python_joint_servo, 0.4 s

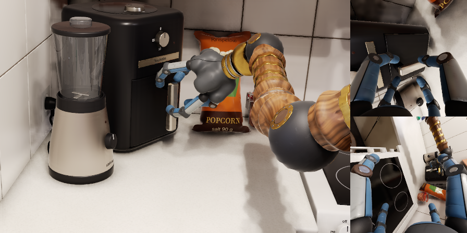R joints -60 -40 92 129 97 -86 19, 468 -364 250, 43 72 -54, 90 -33 29, 195, tips 0 -110 179, 109 0 179, 0 109 179, -109 0 179. L joints 8 47 -56 70 -10 -66 105, 976 16 153, 83 13 -54, -27 -75 -60, 76, tips 0 48 179, 47 0 179, 0 -47 179, -47 0 179. Torso joints 486. Camera -40 958 599, 69 -64 -35, -67 -74 5
right.servo_j([-1.048, -0.704, 1.603, 2.251, 1.687, -1.495, 0.339])
right.gripper.move(0.195)
right.move_thumb(0.000, -0.110, 0.179)
right.move_index(0.109, 0.000, 0.179)
right.move_middle(0.000, 0.109, 0.179)
right.move_ring(-0.109, 0.000, 0.179)
left.servo_j([0.136, 0.825, -0.982, 1.227, -0.171, -1.145, 1.841])
left.gripper.move(0.076)
left.move_thumb(0.000, 0.048, 0.179)
left.move_index(0.047, 0.000, 0.179)
left.move_middle(0.000, -0.047, 0.179)
left.move_ring(-0.047, 0.000, 0.179)
torso.move(0.486)

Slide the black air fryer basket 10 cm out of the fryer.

right.servo_j([-1.047, -0.704, 1.603, 2.252, 1.689, -1.496, 0.339])
left.servo_j([0.121, 0.848, -0.975, 1.165, -0.157, -1.102, 1.844])
left.move_index(0.048, 0.000, 0.179)
left.move_middle(0.000, -0.048, 0.179)
